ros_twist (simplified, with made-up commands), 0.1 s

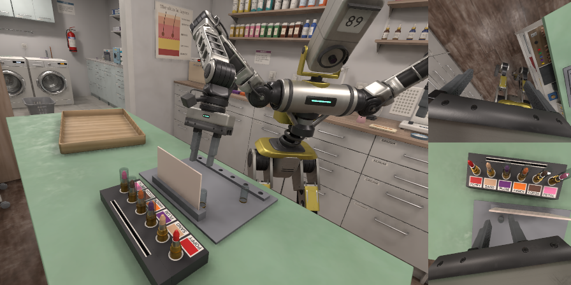R 399 -436 158, 23 -14 -96, -52 -86 0, 37. L 337 222 305, 0 0 -100, 0 -100 0, 110. Base. Camera 884 -457 398, -92 9 -37, 6 99 9

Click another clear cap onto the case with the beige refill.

right_twist: {linear: {x: -0.030, y: 0.032, z: -0.168}, angular: {x: 0.01, y: 0.00, z: -0.12}}
right_gripper: {position: 0.037}
left_twist: {linear: {x: 0.000, y: 0.000, z: 0.000}, angular: {x: 0.00, y: 0.00, z: 0.00}}
left_gripper: {position: 0.110}
cmd_vel: {linear: {x: 0.000, y: 0.000}, angular: {z: 0.00}}
